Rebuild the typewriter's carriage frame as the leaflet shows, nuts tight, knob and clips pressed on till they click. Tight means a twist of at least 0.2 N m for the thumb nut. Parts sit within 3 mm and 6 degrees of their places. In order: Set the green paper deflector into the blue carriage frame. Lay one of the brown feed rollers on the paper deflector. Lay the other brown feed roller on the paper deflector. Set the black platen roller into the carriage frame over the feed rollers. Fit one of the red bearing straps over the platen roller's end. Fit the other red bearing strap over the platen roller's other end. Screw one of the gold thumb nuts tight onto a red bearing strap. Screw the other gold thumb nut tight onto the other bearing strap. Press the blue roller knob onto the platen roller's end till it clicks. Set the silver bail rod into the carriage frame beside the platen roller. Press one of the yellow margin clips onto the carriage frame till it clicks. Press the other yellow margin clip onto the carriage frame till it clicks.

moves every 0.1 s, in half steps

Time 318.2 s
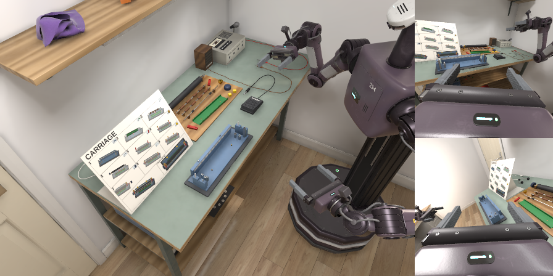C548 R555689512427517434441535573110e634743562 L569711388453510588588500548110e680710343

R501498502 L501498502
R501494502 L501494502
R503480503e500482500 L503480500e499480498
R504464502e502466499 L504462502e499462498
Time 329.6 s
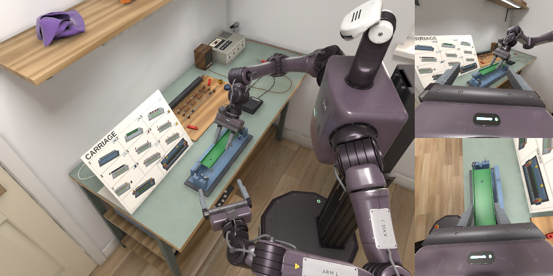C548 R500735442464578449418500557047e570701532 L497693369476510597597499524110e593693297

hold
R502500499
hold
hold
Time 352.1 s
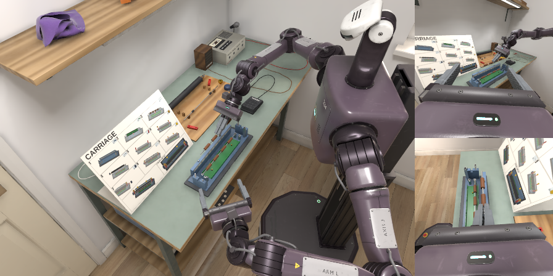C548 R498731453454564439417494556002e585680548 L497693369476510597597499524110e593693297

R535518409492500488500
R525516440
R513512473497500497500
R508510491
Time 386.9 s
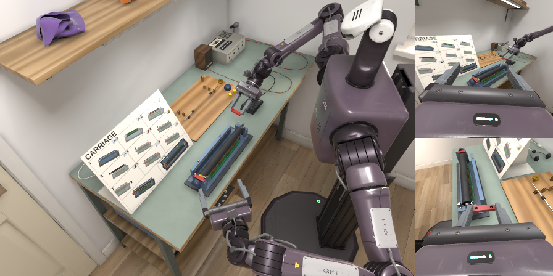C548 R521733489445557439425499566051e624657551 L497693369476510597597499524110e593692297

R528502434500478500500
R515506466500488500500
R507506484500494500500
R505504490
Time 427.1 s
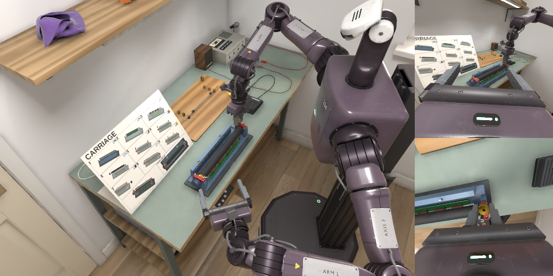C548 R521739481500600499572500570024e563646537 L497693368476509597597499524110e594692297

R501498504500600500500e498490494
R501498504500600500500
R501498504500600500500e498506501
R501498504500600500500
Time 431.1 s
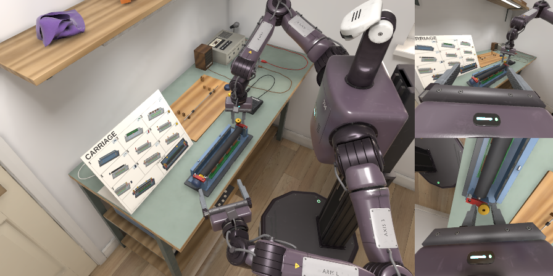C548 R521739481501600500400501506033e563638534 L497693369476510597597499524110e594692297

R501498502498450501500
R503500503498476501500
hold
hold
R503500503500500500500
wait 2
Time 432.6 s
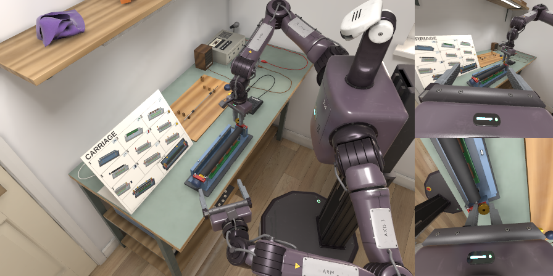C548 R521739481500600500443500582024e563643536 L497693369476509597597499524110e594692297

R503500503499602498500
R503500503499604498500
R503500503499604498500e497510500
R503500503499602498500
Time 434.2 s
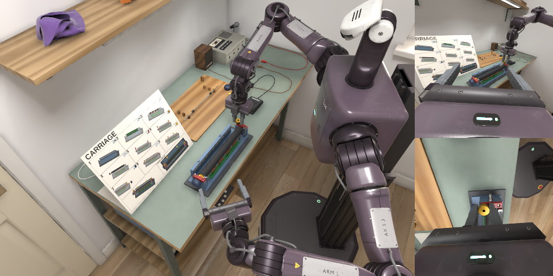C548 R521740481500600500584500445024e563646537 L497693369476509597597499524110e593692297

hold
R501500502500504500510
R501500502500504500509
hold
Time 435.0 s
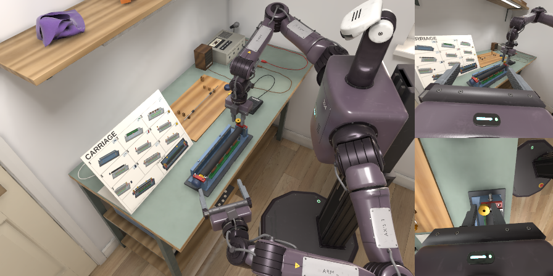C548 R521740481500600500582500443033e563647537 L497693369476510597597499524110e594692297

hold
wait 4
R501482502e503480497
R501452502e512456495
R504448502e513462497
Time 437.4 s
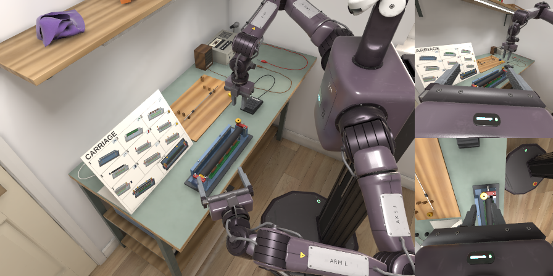C548 R521715481500600500582500443033e565623536 L497677369476510597597499524110e593676297

hold
L504496502
B502503507
B506509522
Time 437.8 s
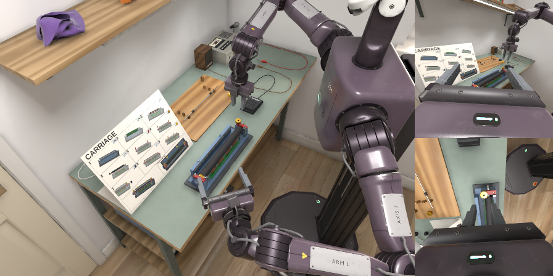C548 R520715479500600500583500445033e564623535 L498677367475510596597500525110e594676297

B511516540
B514521553
B516524558
B515523556
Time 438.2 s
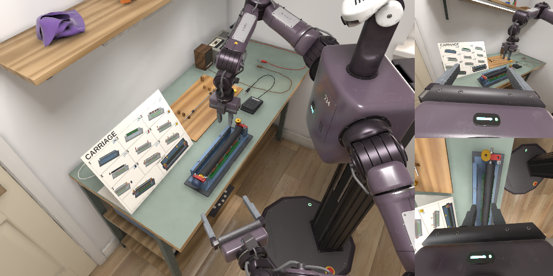C548 R504715453500600500591500459033e541623518 L500677338460510591591499541110e606676287

B512519546
B507512529
B503504511
hold
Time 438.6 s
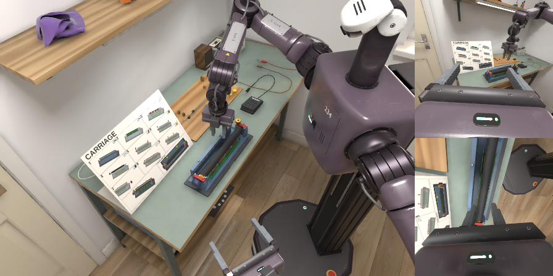C548 R499715440500600501594500466033e527623506 L504677325453509588588499547110e615676281

hold
hold
hold
hold
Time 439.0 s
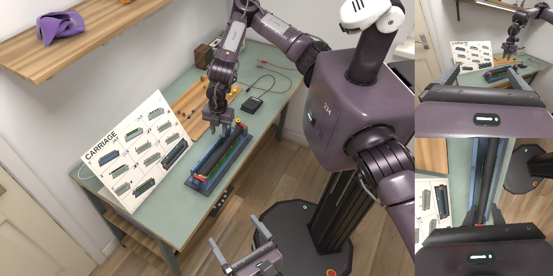C548 R499715442500600500594500466033e527623506 L503677327453510588588499547110e614676281

hold
hold
hold
hold
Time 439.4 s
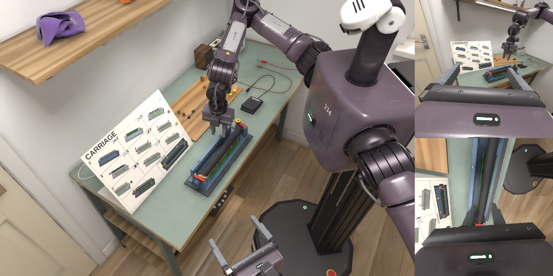C548 R499715441500600500594500466033e527623506 L503677326453510588588499547110e614676281

R489492518500502500511
R473486533500504500500
R457478555500506500500
R446474570500508500500e523480515
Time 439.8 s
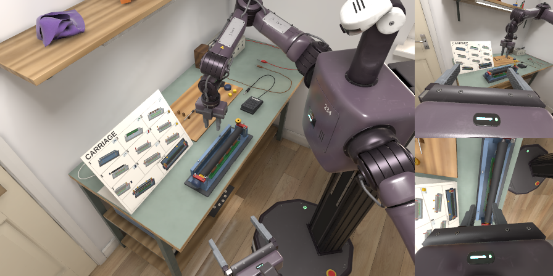C548 R491711450500600500593500462044e530624509 L503677326453509588588499547110e614676281

R440472575500508500500e521476509
R439468573500508500500e514488507
R440470572500508500500e507496505
R439470573501508502500e502492499
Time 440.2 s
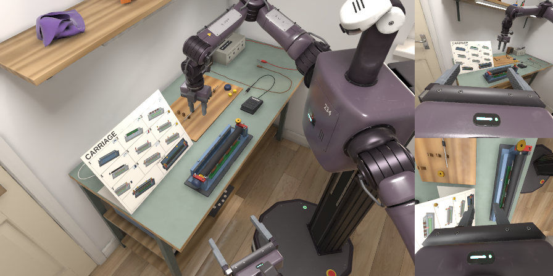C548 R477705466501600500590499457044e534620511 L503677326453510588588499547110e614676281

R440472575501508502500e496492493
R442470573501508502500e491492487
R440470572500508500500e485490479
R439474573500508500500
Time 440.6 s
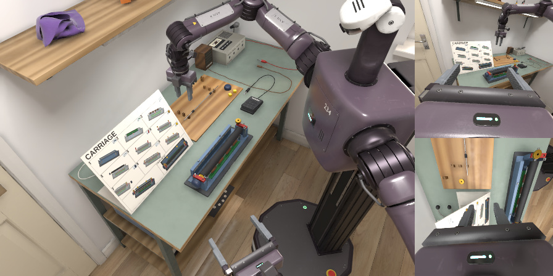C548 R463699483501600500587499451044e533618509 L503677327453510588588500547110e614676281

R440494572501508502500
R444516569501508502500
R450544561501508502500
R459564551501506502500
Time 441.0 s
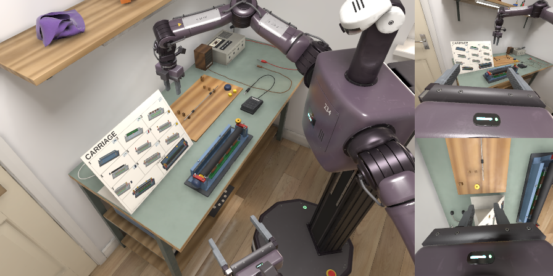C548 R451705497501600500584499446044e526621502 L503677326453510588588499547110e614676281

R473556536501504502500
R485536523
R495518512498502501500
R498508504
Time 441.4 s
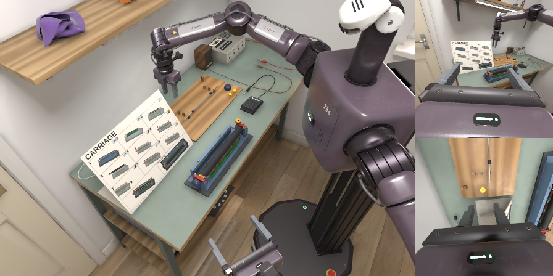C548 R447712501500600499583499445044e521627500 L503677327453510588588499547110e615676281

R500504503
R501502502
hold
R503500500
hold
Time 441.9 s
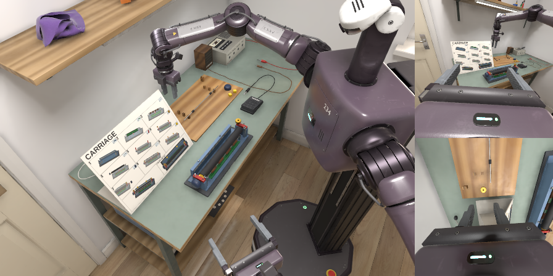C548 R447713501500600499583500445044e521628499 L503677327453510588588499547110e615676281

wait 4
R504498499
hold
hold
hold
R503514500
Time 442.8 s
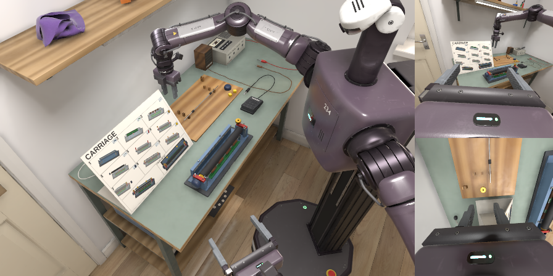C548 R447713501500600499583500445044e521628499 L503677327453510588588499547110e615676281

R503532500
R504552502
R501564502
R501570502501502502500
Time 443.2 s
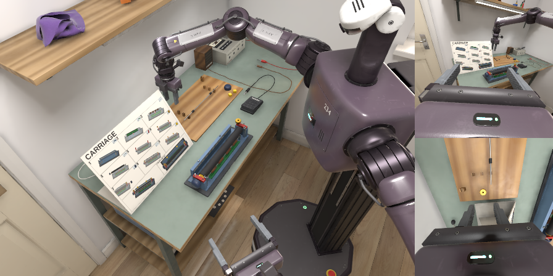C548 R447724501500600500583499445044e520633500 L503677327453510588588499547110e615676281

R503568500e488548492
R504568502500500500500e488556492
R504570502
R504570502
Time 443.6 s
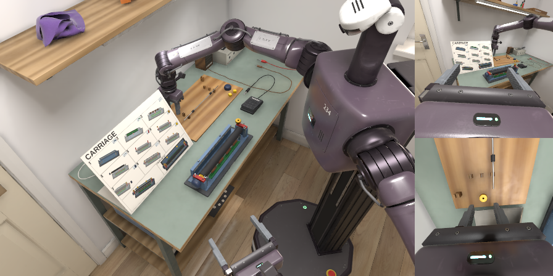C548 R447739502500600500583500444044e518644499 L503677327453510588588499547110e615676281

R503566500
R503560500e489550478
R503550500
R504536502
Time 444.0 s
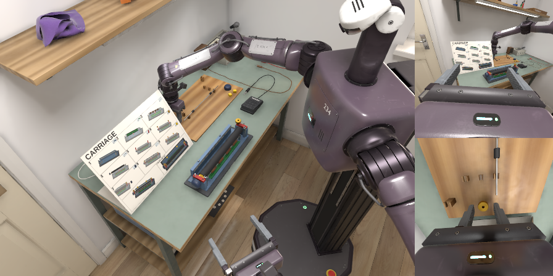C548 R447752502500600500583500444044e516653495 L503677327453510588588500547110e615676281

R503518500
R503506500
hold
hold
R503498500500500500460
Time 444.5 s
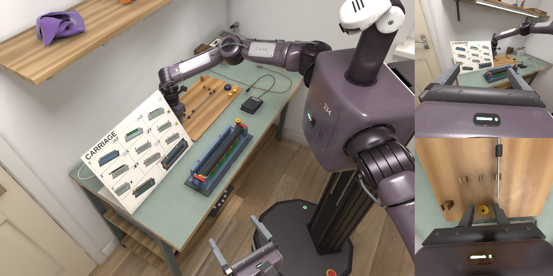C548 R447756502500600500583500444044e516655494 L503677327453510588588499547110e615676281

R503498500500500500460
R503498500500500500460
R504498502501500502461
hold
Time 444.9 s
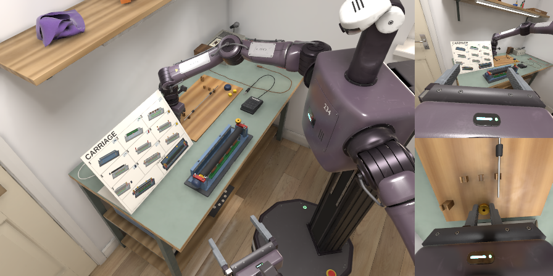C548 R447756502500600501583500444024e516655495 L503677326453510588588499547110e615676281

hold
hold
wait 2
R504498499
hold
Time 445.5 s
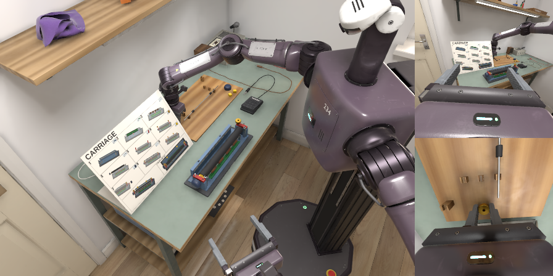C548 R447756502500600501583501444024e516655495 L503677327453510588588499547110e615676281

hold
hold
R503486500
R503468500
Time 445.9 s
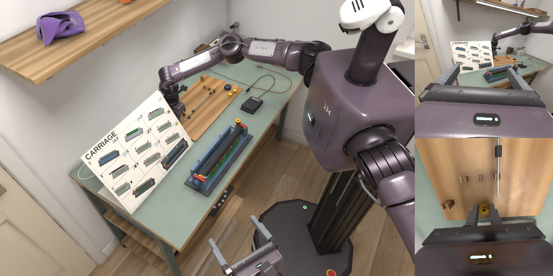C548 R447754502500600501583501444024e516654495 L503677327453510588588499547110e615676281

R503438500
R503412500
R503398500
R504396499
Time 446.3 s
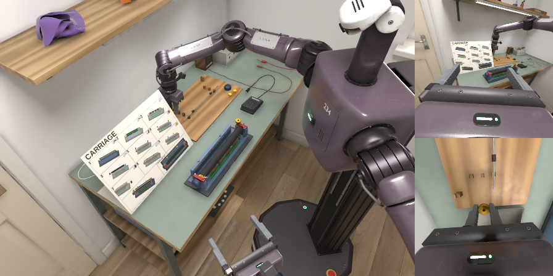C548 R447735502499600501583501444024e519644500 L503677327453510588588499547110e615676281

R504394499
R503398500
R503416500e497462487
R503440500e497464484
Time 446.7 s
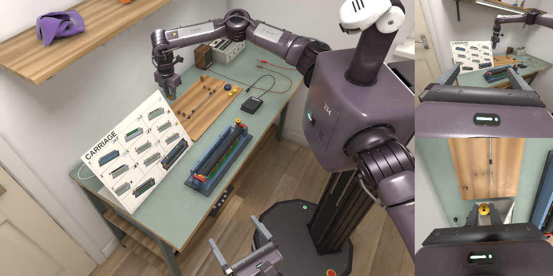C548 R447715502499600501583501444024e521634501 L503677327453510588588499547110e615676281

R504468502
hold
hold
hold
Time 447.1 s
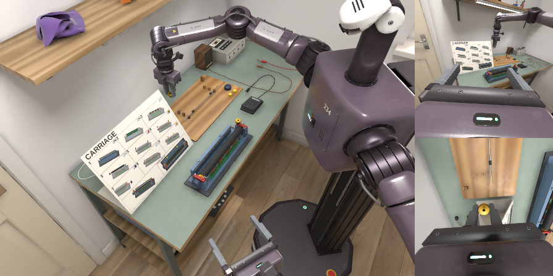C548 R447713502500600501583501444024e521631501 L503677327453510588588499547110e615676281

hold
hold
B500502497
B501510487
B502520473
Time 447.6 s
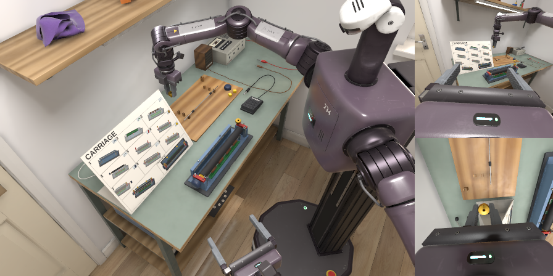C548 R449713503500600500582501443024e523631501 L502677327454510588589500546110e613676280

B503530459
B505538448
B506544439
R502498496 B507548433
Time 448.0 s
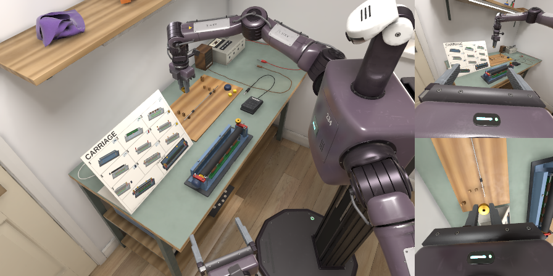C548 R465712510500600501572501431024e538631496 L491677327469510594595499532110e593676264

B507551430
B508551429
B508549431
B507545437
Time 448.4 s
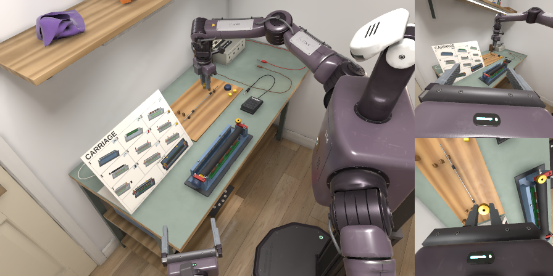C548 R490713515500600501556501417024e557632486 L475677331490509599599499510110e560676248

B505539445
B504532455
B502523468
B501513482
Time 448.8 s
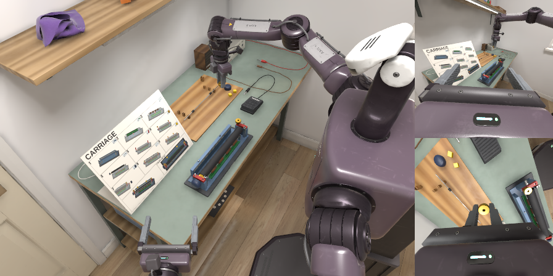C548 R505712515500600501543501410024e569632478 L465677336504509599600499496110e538676241

hold
hold
hold
hold
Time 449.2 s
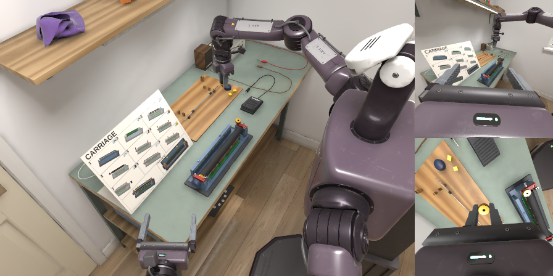C548 R507713516500600501542501409024e570632477 L465677337505510599600500495110e536676241

hold
R496500480500492500500
R490504461500484500500
R485508442500476500500
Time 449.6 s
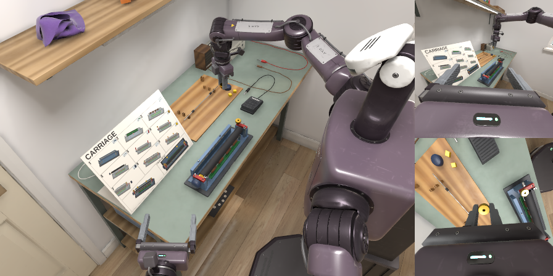C548 R506713512500600501548501412024e570631477 L464677337505510599600499495110e536676241

R480510428500470500500
R478512422500466500500
R478512422500464500500
R476512420498466501500
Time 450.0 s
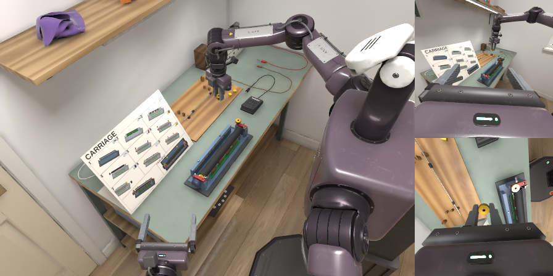C548 R500716495500600501569501427024e571631477 L464677337505510599600499495110e536676241

R476512420498466501500e481496490
R478512422500466500500e471494485
R478512422500466500500e471498485
R478512422498466501500e467500483
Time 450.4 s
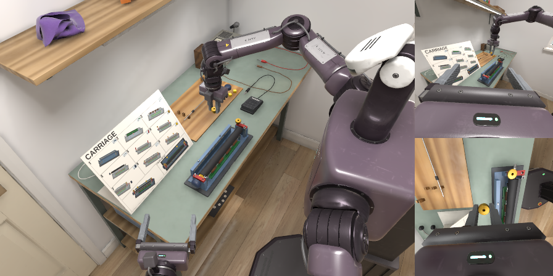C548 R495719477500600501585501448024e566630475 L464677337505510599600499495110e536676241

R476512423500466500500
R476512423500466500500
R478512422498466501500
R479512423498466501500
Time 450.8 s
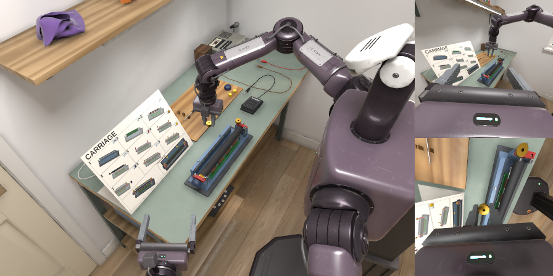C548 R489722460500600501596501472024e559630471 L464677337505510599600499495110e536676241

R479512423500466500500
R476512423500466500500
R476512423500464500500e454498458
R478512424500466500500
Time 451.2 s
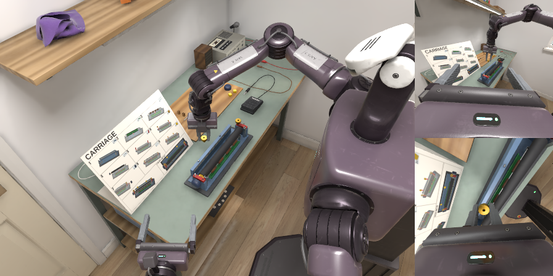C548 R483726443500600501600500499024e550631463 L464677336505510599600499495110e536676241

R478510424498466501500
R478512424498466501500
R479512423500466500500
R478514422500466500500
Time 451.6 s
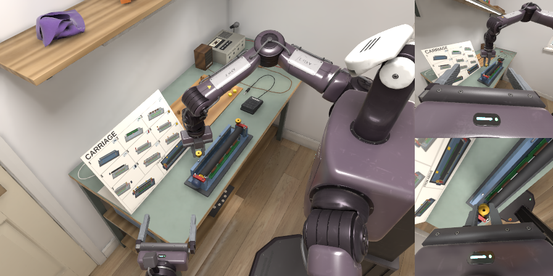C548 R478728425500600500597500525024e541632454 L464677337505510599600499495110e536676241

R477514427498468501500
R487514451498478501500
R497514479500490500500
R500510494500496500500
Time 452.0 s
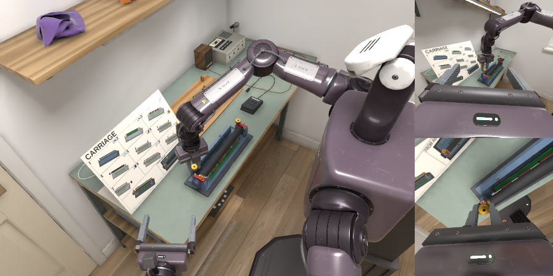C548 R474732414500600500591500541024e536634446 L464677336505509599600499495110e536676241

R502506499
R502502499
R502500499
R503498500501498502500
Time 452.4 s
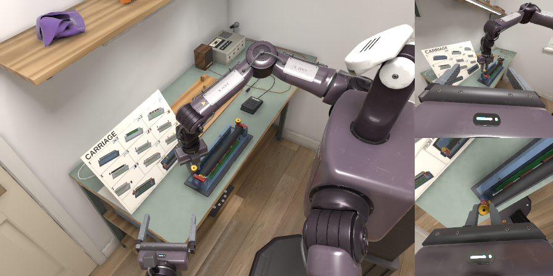C548 R473733413500600500591500542024e535635445 L464677337505509599600499495110e536676241

hold
R504498502500500500500
hold
hold
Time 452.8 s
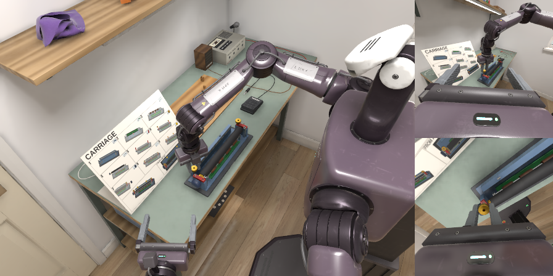C548 R473733413500600501591500542024e535634445 L464677336505510599600499495110e536676241

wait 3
R503498503
hold
hold
R504498502
hold
R504500499
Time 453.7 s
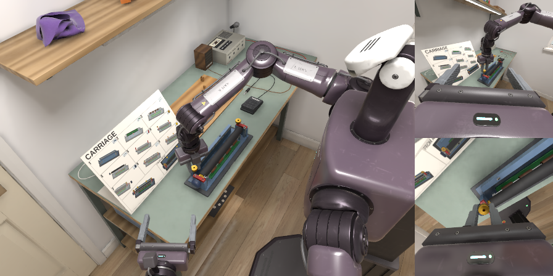C548 R474733414500600501591500542024e535634445 L464677336505510599600499495110e536676241

R504504499
R505506496
R505508496
R504508499
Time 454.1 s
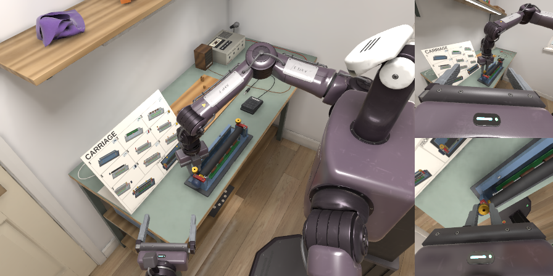C548 R474735413500600501591500543024e535635445 L464677336505510599600499495110e536676241

R503508500
R503508500e495502491
R504510502
R503510503
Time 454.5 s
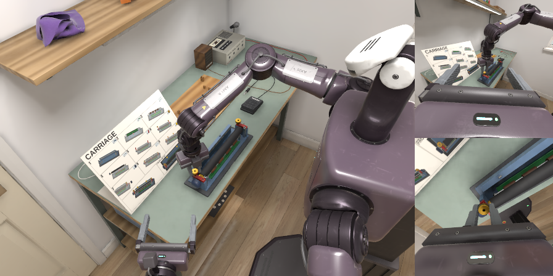C548 R474737413500600500591500543024e535636444 L464677336505509599600499495110e536676241

R503510503
R503506503
hold
hold
hold
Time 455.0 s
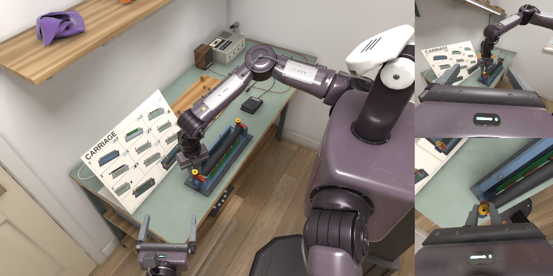C548 R474738412500600500590500543024e534637444 L465677336505509599600499495110e536676241

R504502505500516500500
R504502505498538501500
R504502505500566500500
R504502505500590500500
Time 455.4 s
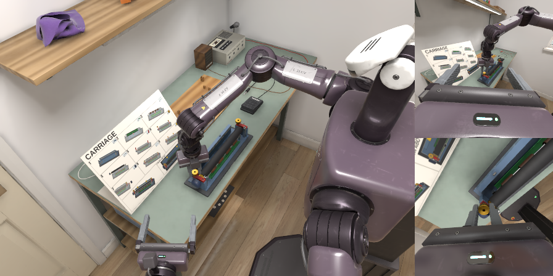C548 R474738412500600500599500516024e535639445 L464677336505509599600499495110e536676241

R503502503500600500500e500528506
R501502504500602500500e498520501
R501502504500602500500e497508497
R501502504500602500500e497502497
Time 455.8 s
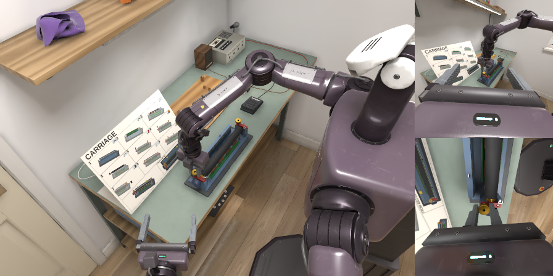C548 R474738412500600500582500443024e535643446 L465677336505509599600500495110e536676241

R501502504500602500500e497502497
R501502504500602500500e497500497
R500502506500602500500e497502497
R501502507500602500500e498504494
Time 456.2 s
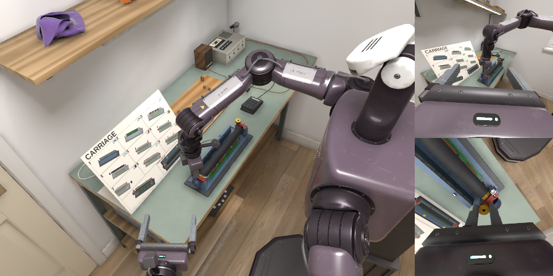C548 R474738412500600500520500402024e535643446 L465677336505509599600499495110e536676241

R501502507500602500500
R501502507500598500510e500520500
R501502507500578500509
R501502507501548502500
